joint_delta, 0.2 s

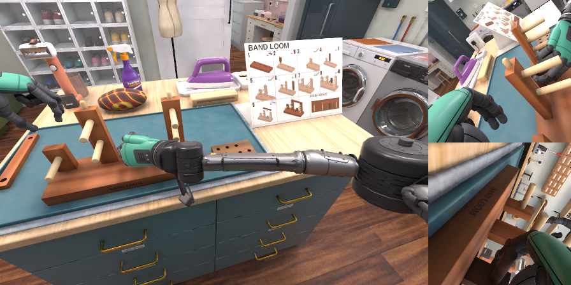R joints 81 21 -92 103 8 -33 -7, 540 160 80, 92 21 -34, -22 97 -1, 28, tips 15 24 124, 24 68 125, 6 67 125, -10 42 56, -22 42 51. L joints 91 76 -70 85 121 -70 -49, 534 361 170, 10 -14 -98, -57 80 -17, 36, tips 15 -21 124, 24 -72 125, 7 -72 125, -10 -40 66, -21 -39 60. Torso joints 243. Base. Head -4 33. Camera 144 -6 416, 76 -6 -65, -7 -100 1

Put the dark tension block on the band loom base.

R493499500497492503501485t502526492i499487497m499487495r499500501l500500500 L500500500500500500500501t500501499m500500500r500500500l500500500 B500500500
